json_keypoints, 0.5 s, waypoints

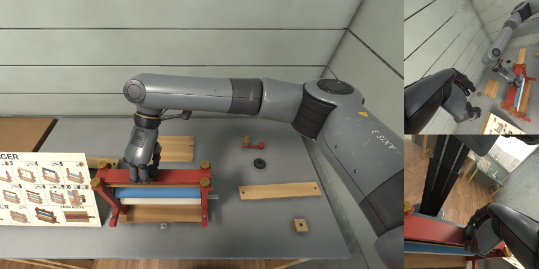R 392 140 295, 0 0 -100, -92 39 0, 31, tips 16 25 123, 26 73 124, 6 71 123, -13 40 64. L 376 350 608, 1 0 -100, -82 57 -1, 37, tips 17 -20 124, 26 -74 125, 6 -74 125, -13 -40 67. Base. Head 0 50. Camera 127 0 770, 64 0 -77, 0 -100 0
{"right": {"points": [391.7, 139.8, 414.6, 415.6, 129.9, 294.7, 368.8, 149.5, 294.5], "thumb": [16.4, 24.7, 122.7], "index": [25.9, 72.6, 124.2], "middle": [5.6, 71.5, 123.5], "ring": [-13.2, 40.2, 64.2]}, "left": {"points": [374.4, 350.7, 728.5, 352.3, 366.5, 608.1, 399.2, 333.7, 608.8], "thumb": [16.9, -20.1, 123.9], "index": [26.0, -73.8, 125.1], "middle": [5.6, -73.9, 124.5], "ring": [-13.1, -40.0, 66.7]}, "base": [0.0, 0.0, 0.000], "head": [-0.002, 0.881]}

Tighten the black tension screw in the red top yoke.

{"right": {"points": [391.7, 139.6, 415.1, 406.6, 128.9, 295.2, 377.5, 149.6, 295.0], "thumb": [18.2, 39.3, 119.5], "index": [24.9, 62.6, 123.1], "middle": [5.6, 64.1, 122.2], "ring": [-13.2, 40.2, 60.0]}, "left": {"points": [375.0, 350.5, 727.8, 352.9, 366.4, 607.4, 399.9, 333.5, 608.2], "thumb": [17.5, -19.8, 123.5], "index": [25.8, -73.8, 125.2], "middle": [5.6, -73.7, 124.5], "ring": [-13.2, -40.0, 66.8]}, "base": [0.4, 0.0, 0.000]}
